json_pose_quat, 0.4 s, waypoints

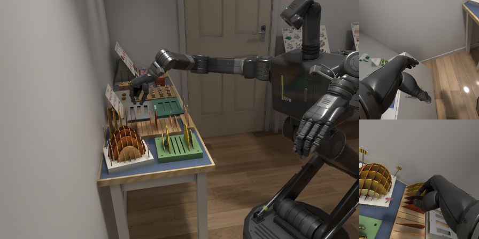R 613 -411 191, 14 -9 -99, 88 -44 17, 3, tips 15 33 124, 16 60 125, 7 44 73, -10 41 65, -21 40 59. L 384 301 230, 0 0 -100, -100 0 0, 96, tips 15 12 123, 21 -106 124, 4 -106 125, -13 -107 122, -28 -104 102. Base. Camera 1027 755 629, -43 -81 -40, -87 49 -5
{"right": {"position": [0.613, -0.411, 0.191], "rotation": [0.074, 0.848, 0.523, 0.039], "gripper": 0.003, "thumb": [0.015, 0.033, 0.124], "index": [0.016, 0.060, 0.125], "middle": [0.007, 0.044, 0.073], "ring": [-0.010, 0.041, 0.065], "little": [-0.021, 0.040, 0.059]}, "left": {"position": [0.384, 0.301, 0.230], "rotation": [0.000, 0.708, -0.707, -0.001], "gripper": 0.096, "thumb": [0.015, 0.012, 0.123], "index": [0.021, -0.106, 0.124], "middle": [0.004, -0.106, 0.125], "ring": [-0.013, -0.107, 0.122], "little": [-0.028, -0.104, 0.102]}, "base": [0.000, 0.000, 0.000]}

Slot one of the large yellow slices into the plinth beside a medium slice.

{"right": {"position": [0.657, -0.522, 0.193], "rotation": [0.083, 0.844, 0.527, 0.052], "thumb": [0.015, 0.034, 0.124], "index": [0.015, 0.061, 0.125], "middle": [0.007, 0.044, 0.074], "ring": [-0.010, 0.041, 0.066], "little": [-0.021, 0.039, 0.060]}}
